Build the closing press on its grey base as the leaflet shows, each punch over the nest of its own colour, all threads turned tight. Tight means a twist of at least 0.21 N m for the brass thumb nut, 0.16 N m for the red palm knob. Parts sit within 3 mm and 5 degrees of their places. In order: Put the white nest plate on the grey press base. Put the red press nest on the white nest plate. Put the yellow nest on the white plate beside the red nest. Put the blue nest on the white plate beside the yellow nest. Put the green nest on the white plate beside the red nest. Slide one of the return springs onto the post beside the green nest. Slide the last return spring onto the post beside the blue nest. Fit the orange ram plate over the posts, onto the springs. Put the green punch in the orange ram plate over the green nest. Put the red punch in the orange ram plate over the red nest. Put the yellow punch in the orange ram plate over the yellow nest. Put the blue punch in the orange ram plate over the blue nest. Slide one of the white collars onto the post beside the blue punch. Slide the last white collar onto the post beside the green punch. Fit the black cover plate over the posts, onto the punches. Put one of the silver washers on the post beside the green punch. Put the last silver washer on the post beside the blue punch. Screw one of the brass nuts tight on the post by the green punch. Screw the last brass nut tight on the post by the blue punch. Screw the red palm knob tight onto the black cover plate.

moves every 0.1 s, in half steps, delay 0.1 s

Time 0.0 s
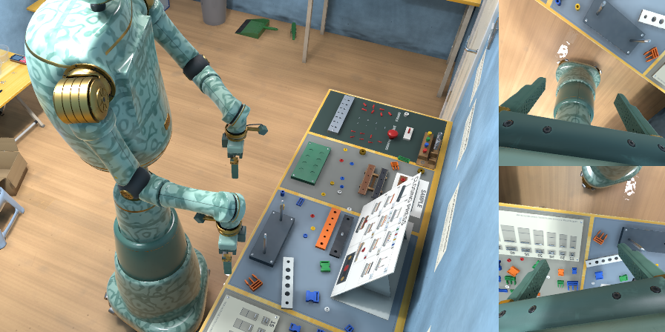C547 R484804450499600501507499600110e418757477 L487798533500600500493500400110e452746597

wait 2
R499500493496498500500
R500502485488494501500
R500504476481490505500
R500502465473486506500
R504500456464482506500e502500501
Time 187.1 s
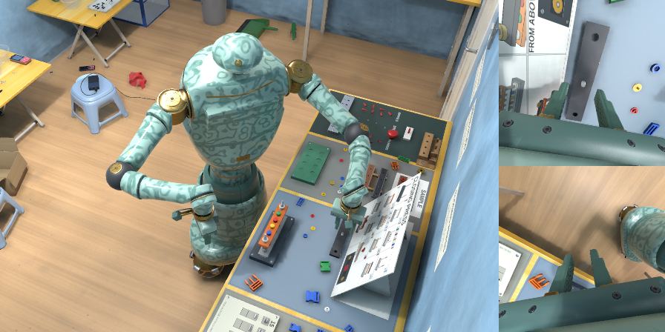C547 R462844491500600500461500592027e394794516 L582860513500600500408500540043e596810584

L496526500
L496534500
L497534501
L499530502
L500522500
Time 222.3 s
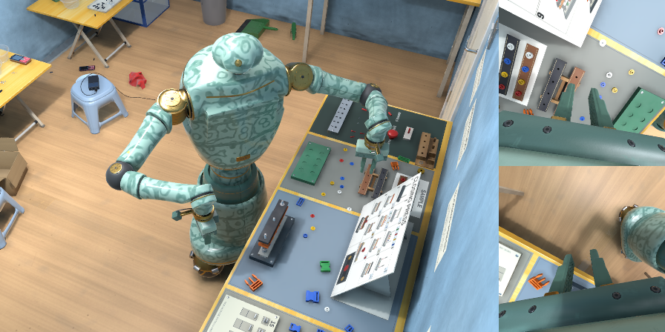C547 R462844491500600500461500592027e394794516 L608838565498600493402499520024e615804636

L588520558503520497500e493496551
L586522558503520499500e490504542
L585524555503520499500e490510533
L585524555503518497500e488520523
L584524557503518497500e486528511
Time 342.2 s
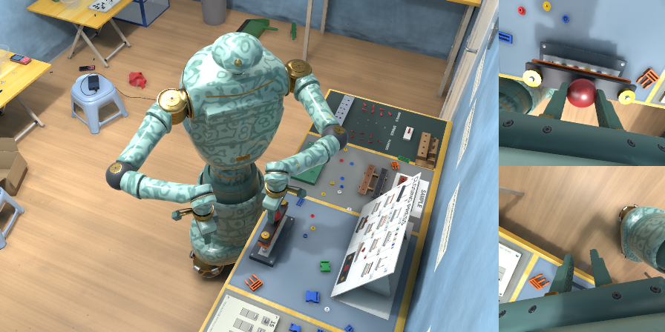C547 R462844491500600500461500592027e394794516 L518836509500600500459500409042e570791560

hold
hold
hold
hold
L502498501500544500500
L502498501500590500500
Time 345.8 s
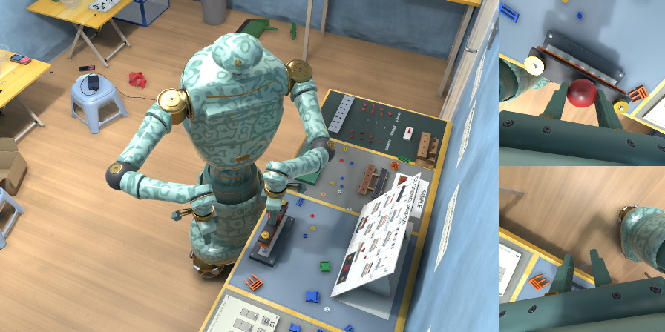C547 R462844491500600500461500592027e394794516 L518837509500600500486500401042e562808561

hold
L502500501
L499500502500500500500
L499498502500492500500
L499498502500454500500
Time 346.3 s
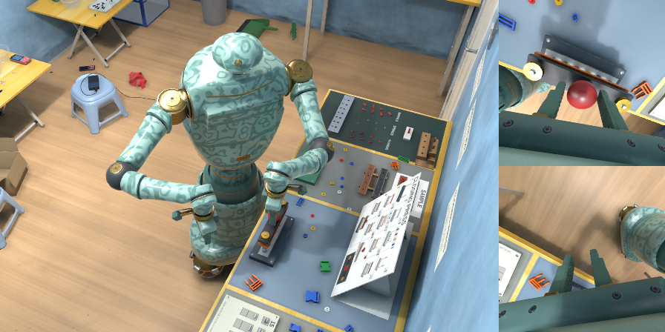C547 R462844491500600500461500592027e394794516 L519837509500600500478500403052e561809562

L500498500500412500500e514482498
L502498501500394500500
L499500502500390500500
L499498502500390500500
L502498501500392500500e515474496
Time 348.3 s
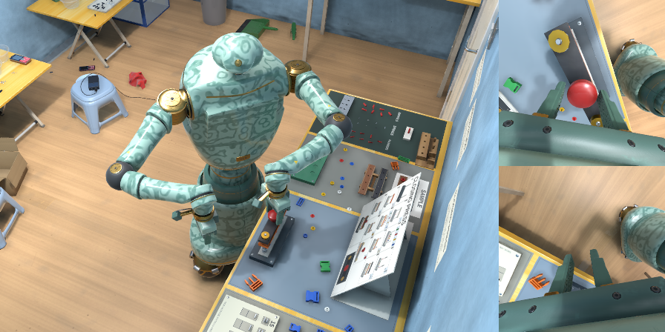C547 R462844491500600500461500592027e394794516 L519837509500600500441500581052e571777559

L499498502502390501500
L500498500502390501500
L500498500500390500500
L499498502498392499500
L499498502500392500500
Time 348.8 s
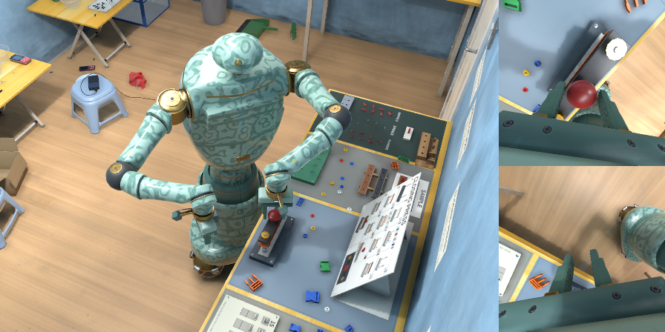C547 R462844491500600500461500592027e394794516 L519837509500600500400500499052e569768559

L500498500500390500500
L500498500500390500500
L501498503500390500500
L499498502500400500500
L499498502500438500500
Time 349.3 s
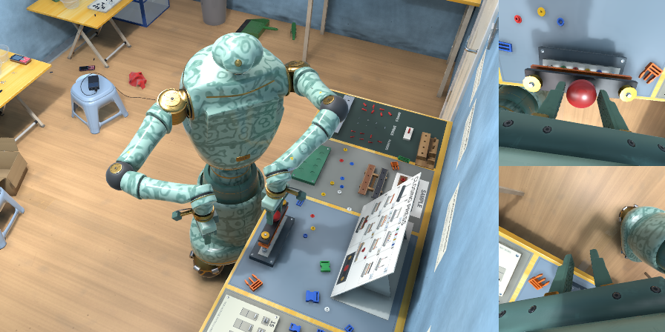C547 R462844491500600500461500592027e394794516 L519837509500600500459500409052e565759560

L500498500499478502500
hold
hold
L499500502
L499500502500500500460
L499500502500500500460
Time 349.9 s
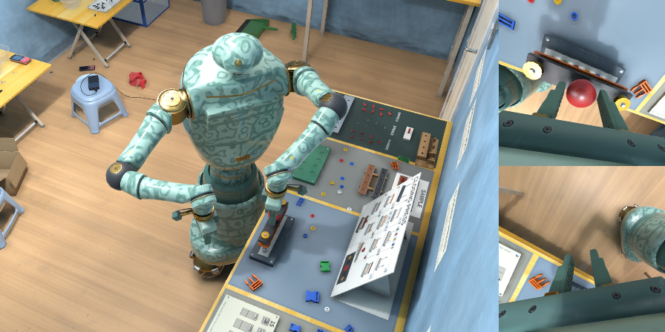C547 R462844491500600500461500592027e394794516 L519837509499600500477500403052e564757560

L499498502500500500460
L500498500500500500490
L500498500500500500490
L500498500500500500490
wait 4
L500498500498546499500
L500498500498594499500
L500500500500610500500
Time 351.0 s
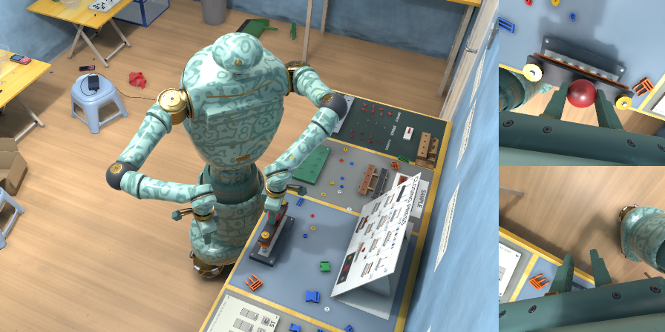C547 R462844491500600500461500592027e394794516 L519837509500600500473500404042e565758560

L500500500500608500500
L500500500498610499500
L500500500500610500500
L500500500500610500500
L500500500499608502500
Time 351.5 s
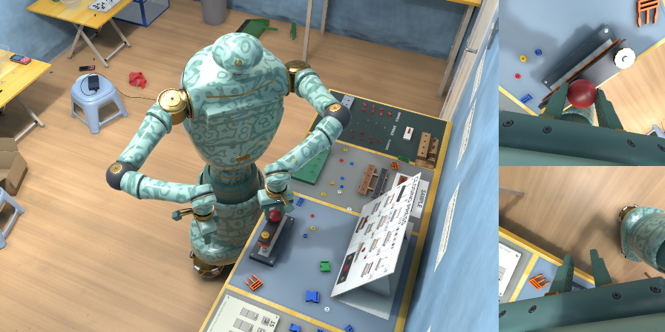C547 R462844491500600500461500592027e394794516 L519837509500600500403500475042e569768559

L500500500499610502500
L500500500500610500500
L500500500499610502500
L500500500499610502500
L500500500500610500500
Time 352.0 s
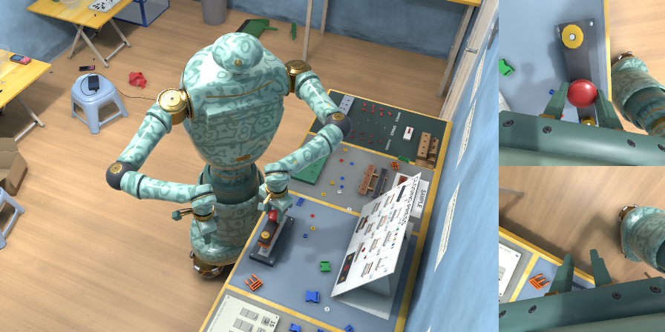C547 R462844491500600500461500592027e394794516 L519837509500600500438500578042e571778559

L500500500500608500500
L500500500500608500500
L502500501500610500500
L502500501500610500500
L502500501500610500500
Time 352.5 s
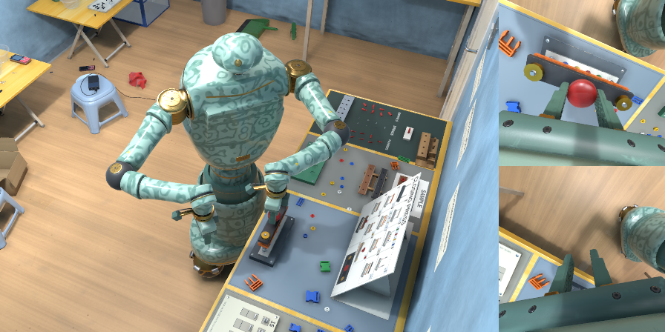C547 R462844491500600500461500592027e394794516 L519837509500600500526500597042e571786559

L502500501502610501500
L502502501502612501500
L502502501500610500500
L502502501500608500500
L502502501500610500500
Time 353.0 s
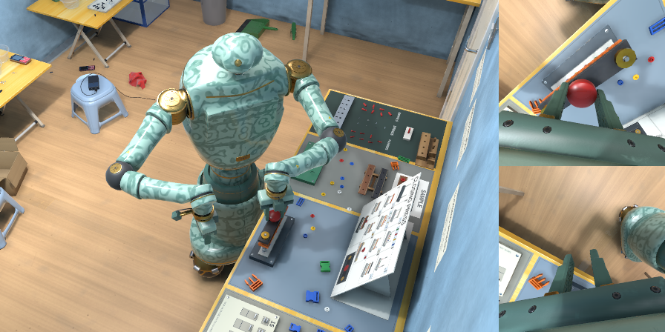C547 R462844491500600500461500592027e394794516 L519837509500600500599500515042e569795560

L501502503500610500500
L501502503500610500500
L501502503500610500500e482534505
L501502503500612500500
L501502503500612500500
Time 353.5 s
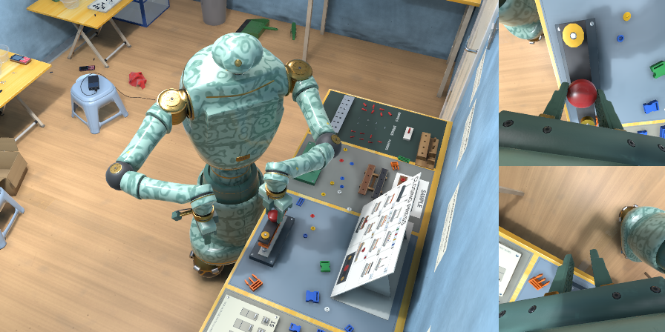C547 R462844491500600500461500592027e394794516 L519837509500600500563500423042e566802561

L501502503502610501500
L502502501502602501500e476532505
L502502501500566500500
L502502501500522500510
hold
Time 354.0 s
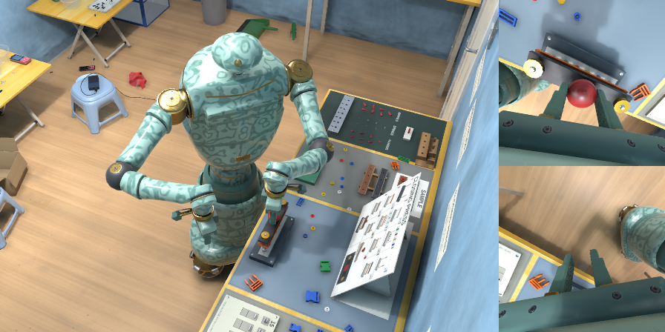C547 R462844491500600500461500592027e394794516 L519837509500600500481500402042e561810562

hold
hold
L497498503500492500500
L499498502500454500500
L499498502500412500500
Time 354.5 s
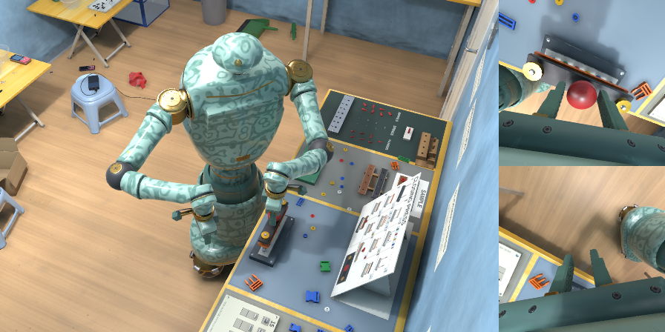C547 R462844491500600500461500592027e394794516 L519837509500600500479500402052e561810562

L500498500500394500500e519474495
L500498500500390500500
L499498502500390500500
L501498503500390500500
L501498503500390500500e513476499
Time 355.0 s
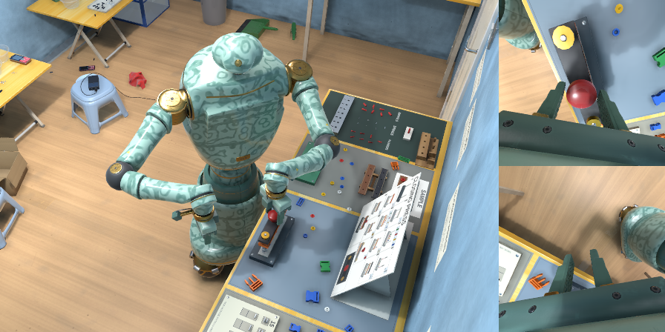C547 R462844491500600500461500592027e394794516 L519837509500600500567500426052e566802560

L500498500500390500500
L500498500500390500500
L500498500500392500500
L499498502500390500500
L499498502500390500500
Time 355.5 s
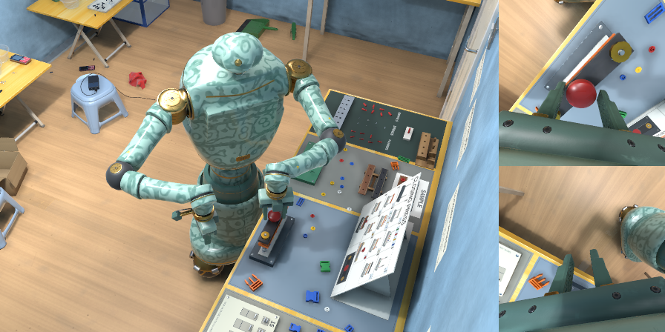C547 R462844491500600500461500592027e394794516 L519837509500600500598500521052e569794560

L499498502500390500500
L500498500500392500500
L500498500500392500500
L499498502500390500500
L499498502500390500500e501474498
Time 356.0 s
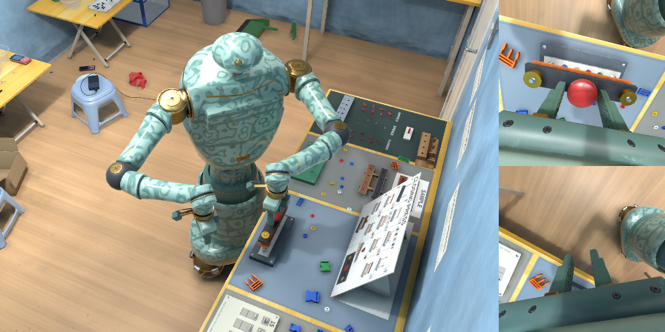C547 R462844491500600500461500592027e394794516 L519837509500600500531500595052e571785559

L499498502500388500500
L500500500500388500500
L500498500500392500500
L499498502502392501500
L499498502502390501500
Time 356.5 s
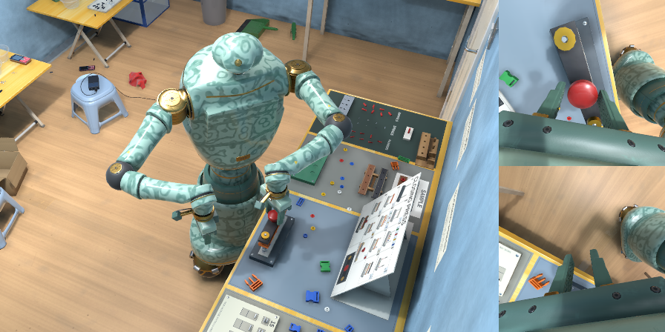C547 R462844491500600500461500592027e394794516 L519837509500600500433500574052e571777559

L499498502500390500500
L500498500500390500500
L499498502500392500500
L500498500500392500500
L499498502500390500500
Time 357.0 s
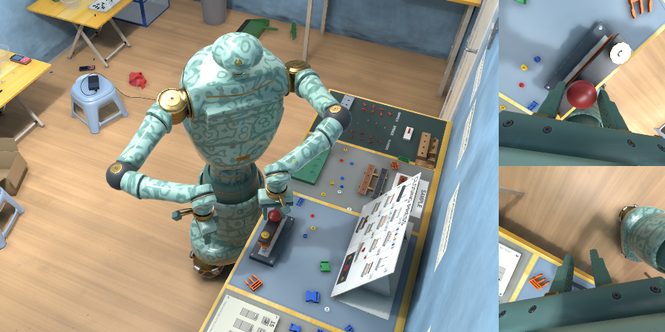C547 R462844491500600500461500592027e394794516 L519837509500600500402500479052e569768559

L499498502500390500500
L499498502500390500500
L500498500500398500500
L500498500500438500500
L502498501500478500500
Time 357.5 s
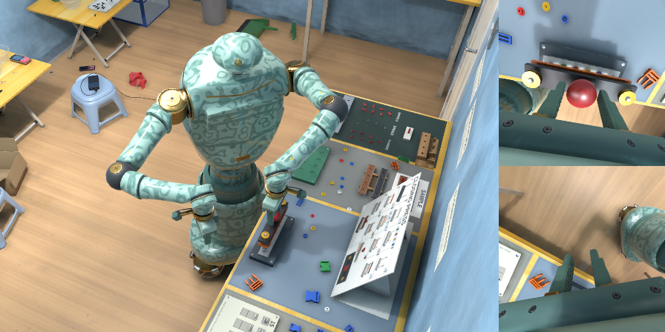C547 R462844491500600500461500592027e394794516 L519837509500600500467500406052e565759560

hold
L499498502
L499498502500502500460
L499500502500500500460
L499500502500500500460
